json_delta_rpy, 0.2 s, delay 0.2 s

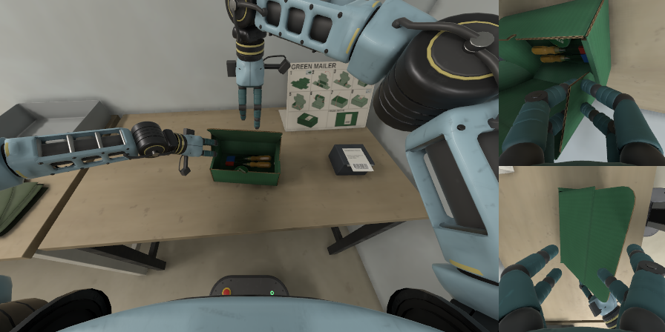R 548 -1 291, 3 0 -100, -100 0 -3, 87, tips 19 -37 131, 19 66 131, -19 30 131, -19 -37 131. L 543 132 131, 53 -49 -69, 37 87 -33, 0, tips 18 5 129, 19 -9 131, -19 -10 131, -19 5 130. Base. Head 0 52. Camera 129 1 564, 61 0 -79, 0 -100 0

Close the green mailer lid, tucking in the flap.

{"right": {"position": {"x": -6.4, "y": 2.3, "z": -15.5}, "rotation": {"roll": 0.0, "pitch": -1.6, "yaw": -2.1}}}
